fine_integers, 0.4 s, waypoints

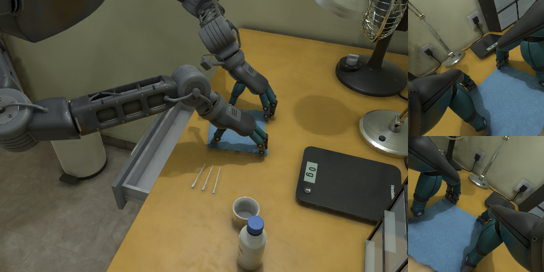R 642 -96 914, -1 8 -100, 93 36 2, 96, tips 15 -12 123, 21 105 125, 4 107 125, -13 106 122. L 622 24 914, 2 -7 -100, -99 -12 -2, 88, tips 15 5 125, 21 -97 126, 4 -98 125, -13 -95 122. Base. Camera 865 -679 1561, -34 62 -71, 88 48 0
64238,-9635,91372,-17388,-25462,-989,9600,1494,-1171,12293,2115,10466,12460,401,10720,12491,-1289,10589,12199,62187,2385,91434,23225,-20574,1022,8790,1543,536,12484,2108,-9707,12574,385,-9803,12515,-1251,-9526,12179,0,0,0

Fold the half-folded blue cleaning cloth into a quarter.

64090,-9662,93061,-17384,-25414,-906,9600,1495,-1168,12372,2107,10461,12467,404,10575,12549,-1280,10524,12192,61933,2384,93205,23234,-20594,1045,8272,1471,326,12512,2108,-9764,12595,387,-9722,12515,-1250,-9616,12178,5,2,0
